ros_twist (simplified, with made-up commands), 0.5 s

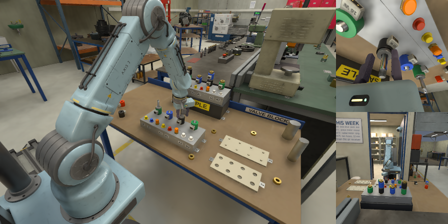R 565 8 111, 0 0 -100, -84 54 0, 41. Base. Camera -3 -343 572, 67 50 -55, 60 -80 0

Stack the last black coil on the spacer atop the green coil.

twist: {linear: {x: -0.018, y: 0.052, z: 0.131}, angular: {x: 0.00, y: 0.00, z: 0.28}}
gripper: {position: 0.041}
cmd_vel: {linear: {x: 0.000, y: 0.000}, angular: {z: 0.000}}
